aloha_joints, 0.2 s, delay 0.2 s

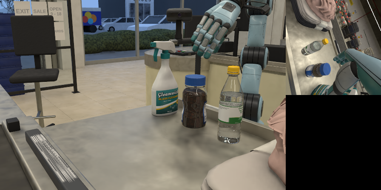R joints 61 -29 12 107 -24 53 -2, 376 -390 242, -36 -22 -91, 50 -87 1, 114, tips 18 -13 147, 25 124 148, 5 125 149, -15 125 144, -34 123 123. Camera 1009 -1073 340, -81 53 -26, 55 83 -1
[1.067, -0.514, 0.202, 1.867, -0.420, 0.927, -0.028, 1.00, 0.018, -0.013, 0.147, 0.025, 0.124, 0.148, 0.005, 0.125, 0.149, -0.015, 0.125, 0.144, -0.034, 0.123, 0.123]

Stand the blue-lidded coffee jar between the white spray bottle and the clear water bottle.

[1.063, -0.516, 0.200, 1.868, -0.419, 0.937, -0.027, 1.00, 0.018, -0.012, 0.147, 0.025, 0.124, 0.148, 0.005, 0.125, 0.149, -0.015, 0.124, 0.144, -0.034, 0.122, 0.123]
